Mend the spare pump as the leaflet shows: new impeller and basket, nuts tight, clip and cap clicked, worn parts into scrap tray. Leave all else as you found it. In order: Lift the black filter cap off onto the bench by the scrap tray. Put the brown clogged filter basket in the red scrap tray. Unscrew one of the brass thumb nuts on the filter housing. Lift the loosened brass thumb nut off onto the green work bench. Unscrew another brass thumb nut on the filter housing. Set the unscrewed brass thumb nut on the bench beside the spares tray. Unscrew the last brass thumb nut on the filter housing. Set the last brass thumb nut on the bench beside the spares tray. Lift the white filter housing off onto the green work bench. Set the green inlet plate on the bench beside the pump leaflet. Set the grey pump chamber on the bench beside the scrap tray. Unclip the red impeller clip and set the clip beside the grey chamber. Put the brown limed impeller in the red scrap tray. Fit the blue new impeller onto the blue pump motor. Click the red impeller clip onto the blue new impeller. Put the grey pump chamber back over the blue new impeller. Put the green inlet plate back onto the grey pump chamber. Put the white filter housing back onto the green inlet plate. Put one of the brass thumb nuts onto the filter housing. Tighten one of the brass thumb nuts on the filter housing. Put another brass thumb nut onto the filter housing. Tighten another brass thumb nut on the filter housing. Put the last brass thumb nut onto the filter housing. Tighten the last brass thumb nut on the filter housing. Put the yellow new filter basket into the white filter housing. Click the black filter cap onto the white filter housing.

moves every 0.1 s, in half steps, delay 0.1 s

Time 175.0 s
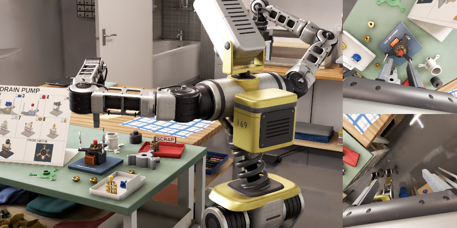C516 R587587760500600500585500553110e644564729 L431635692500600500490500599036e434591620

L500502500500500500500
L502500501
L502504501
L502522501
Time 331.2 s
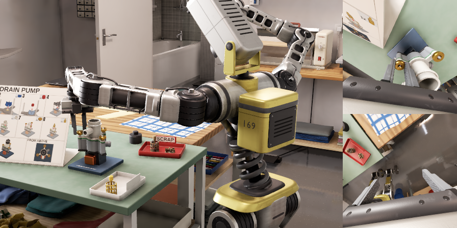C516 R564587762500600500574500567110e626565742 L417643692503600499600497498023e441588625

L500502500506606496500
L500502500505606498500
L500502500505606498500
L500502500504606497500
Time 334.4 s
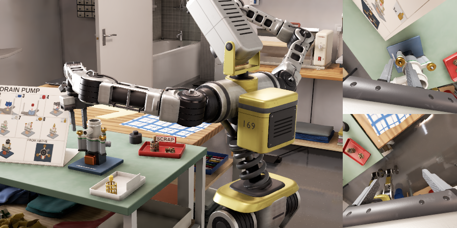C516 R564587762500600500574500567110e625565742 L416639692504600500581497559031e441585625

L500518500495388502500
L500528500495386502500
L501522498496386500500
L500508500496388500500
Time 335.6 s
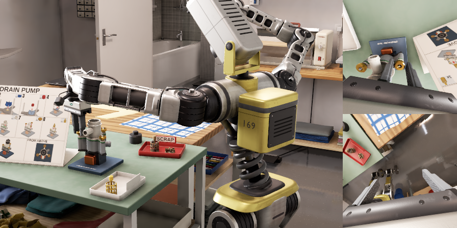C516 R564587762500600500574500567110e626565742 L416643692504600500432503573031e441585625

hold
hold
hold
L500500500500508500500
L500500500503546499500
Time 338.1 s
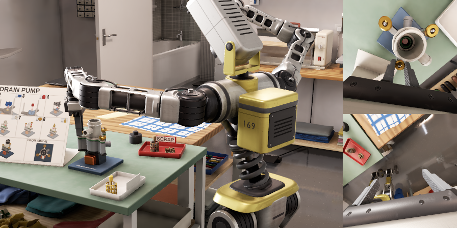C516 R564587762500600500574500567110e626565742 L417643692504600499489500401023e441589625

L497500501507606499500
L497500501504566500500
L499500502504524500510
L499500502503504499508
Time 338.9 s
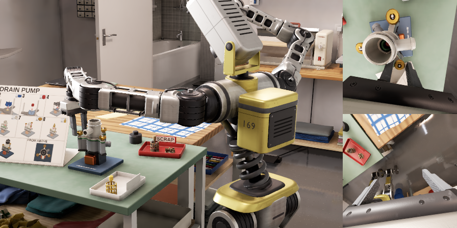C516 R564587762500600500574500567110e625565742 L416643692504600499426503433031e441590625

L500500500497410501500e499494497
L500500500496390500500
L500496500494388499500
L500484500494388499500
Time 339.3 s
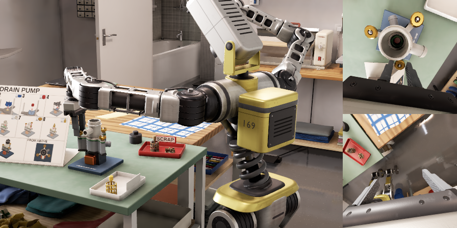C516 R564587762500600500574500567110e626564743 L416643692504600500474501404031e440590625

L500472500495386502500
L502478501495386502500e502482501
L500492500496388500500e501484503
L497500501496388500500e501492503
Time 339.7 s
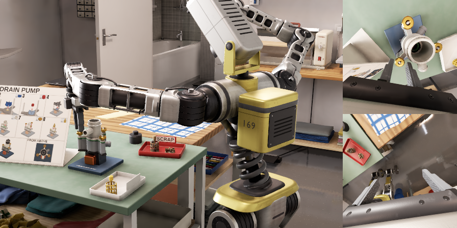C516 R564588762500600500574500567110e626565743 L417639692504600500556497417031e441587625

L496500500496386500500
L498500499496386500500
L500500500493388501500
L502500501493388501500
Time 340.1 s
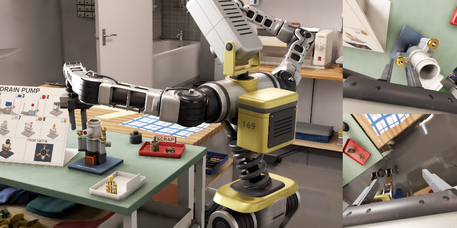C516 R564587762500600500574500567110e625565742 L416639692505600500599496488031e441586625

L504500500496386500500
L503500499496386500500
L500502500496388500500
L500516500495388502500
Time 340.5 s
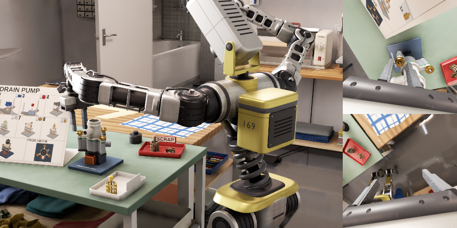C516 R564587762500600500574500567110e625565742 L416639692505600500574497567031e441585625

L500528500493386501500
L500522500494386499500e501500503
L500510500496388500500e501492498
L500500500495388502500
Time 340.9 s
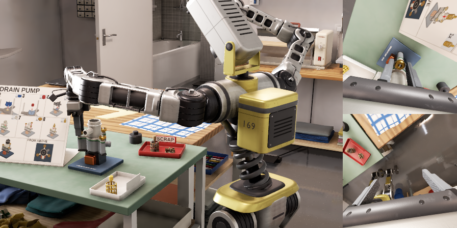C516 R564587762500600500574500567110e626565742 L416643692505600499498501600031e441586625

L500500500496394500500
L500500500497434501500
L500500500
L500498500500496500500
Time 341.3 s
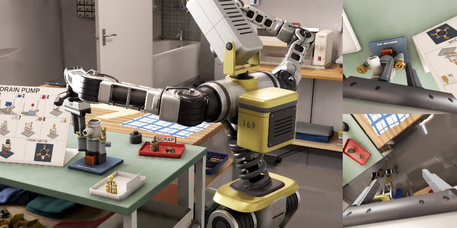C516 R564587762500600500574500567110e626565743 L416643692504600500434503575031e441585625

hold
hold
L500500500500502500469
hold
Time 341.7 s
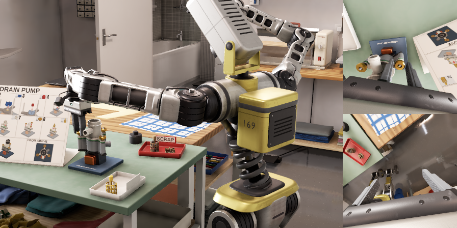C516 R564587762500600500574500567110e626565742 L417643692504600500432503574031e441585625

hold
hold
L500500500500508500500
L500500500503548499500
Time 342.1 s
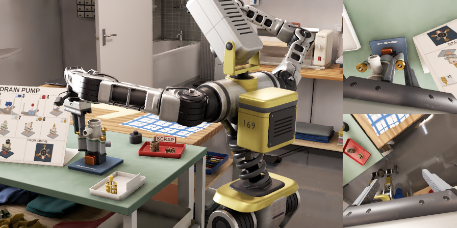C516 R564587762500600500574500567110e626564742 L417643692504600500433503574023e441585625

L500502500503590499500
L500502500504608500500
L500502500505612498500
L500502500507614499500
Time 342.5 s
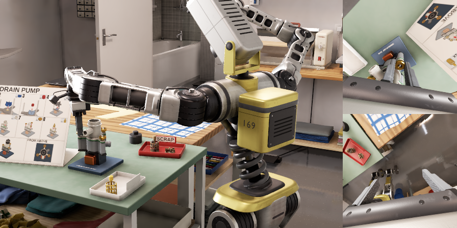C516 R564587762500600500574500567110e626564742 L417643692504600499482502598023e441586625

L500502500507614499500
L500502500507612499500
L500500500507612499500
L500500500508614497500
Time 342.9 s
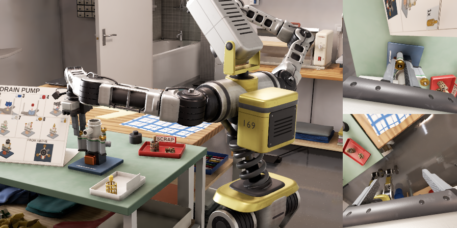C516 R564587762500600500574500567110e626564742 L417643692504600499563499578023e441587626

L500500500506614496500e500500500
L500502500506612496500
L500502500506612496500
L500502500506614496500
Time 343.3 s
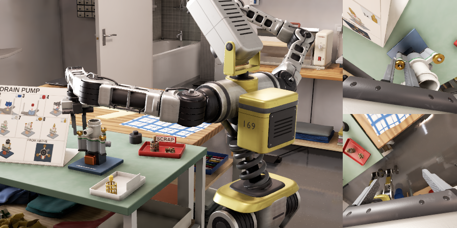C516 R564588762500600500574500567110e625565742 L417643692503600499600497503023e441588625

L500502500506614496500
L500502500506612496500
L500502500504612495500
L498502499504614497500
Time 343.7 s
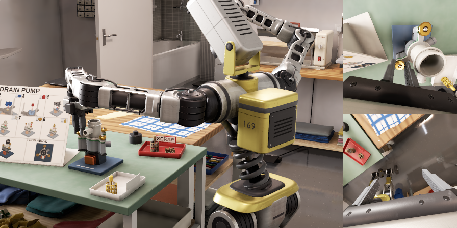C516 R564587762500600500574500567110e625565742 L417643692504600500568498427023e441589625

L498502499505614498500
L500502500505612498500e501496498
L499502502507612499500
L499502502507614499500
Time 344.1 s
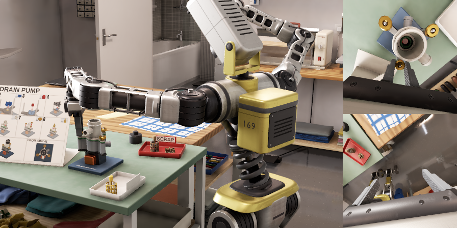C516 R564587762500600500574500567110e626565742 L417643692505600499489500401023e441589625

L499500502507606499500
L499500502504566500500
L499500502504524500510
L499500502503504499508
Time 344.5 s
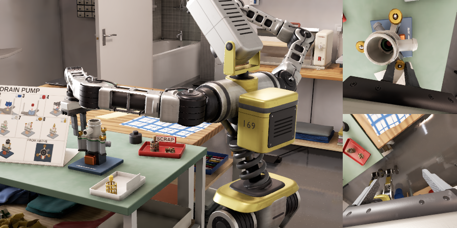C516 R564587762500600500574500567110e626565742 L417643692504600498427502431023e441590626

hold
L500500500
L500500500502492501500
L500500500500452500500
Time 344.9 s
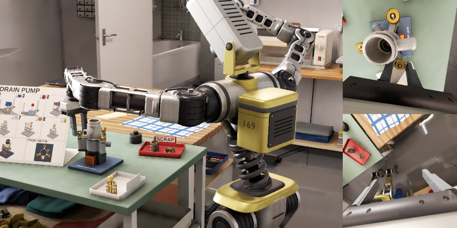C516 R564587762500600500574500567110e626565742 L416643692505600499426503433031e441590626

L500500500496410500500
L500500500494390499500
L500498500496388500500
L501484498495388502500
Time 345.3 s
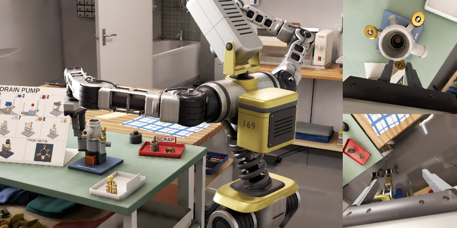C516 R564587762500600500574500567110e626565742 L416643692505600500474501404031e441590625

L501470498493386501500e503478504
L500478500496386500500e502478501
L499492502496388500500e501494498
L497500501496388500500e500496504
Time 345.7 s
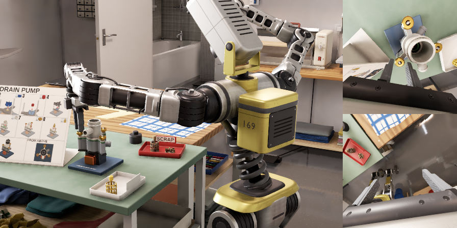C516 R564587762500600500574500567110e625565742 L417639692504600500556497417031e441587625

L497502501496386500500
L498500499495386502500
L498498499493388501500
L500500500494388499500
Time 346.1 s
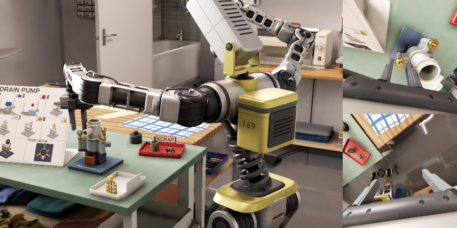C516 R564587762500600500574500567110e625565742 L416639692504600500599496488031e441586625

L504500500496386500500
L504500500495386502500
L502502501495388502500
L500516500496388500500
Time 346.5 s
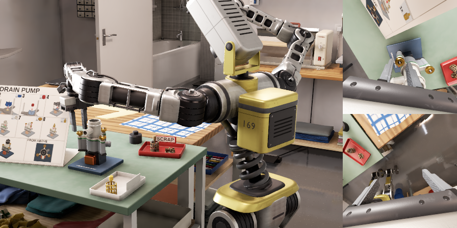C516 R564587762500600500574500567110e625565742 L416639692505600500581496559031e441585625

L500530500496386500500
L500524500494386499500
L500508500494388499500e502494501
L500500500495388502500e502486501
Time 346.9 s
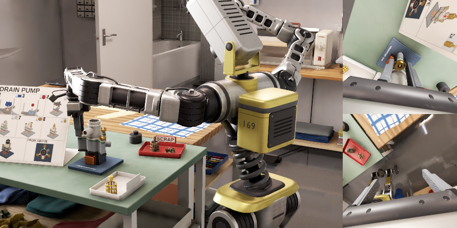C516 R564587762500600500574500567110e626565742 L417644692505600500498500600031e441587625

L500498500495394502500
L500500500497434501500
hold
hold
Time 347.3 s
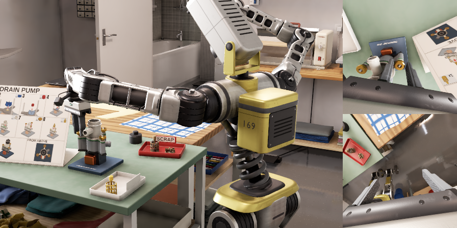C516 R564588762500600500574500567110e626565742 L416643692504600500434503575031e441585625

L500500500500500500500
hold
hold
L500500500500500500469
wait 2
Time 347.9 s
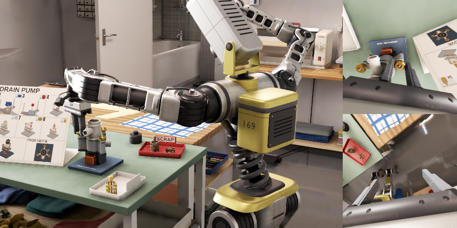C516 R564587762500600500574500567110e626565742 L417643692504600500433503574023e441585625

hold
L500500500501508498500
L500500500501548498500
L500498500503590499500
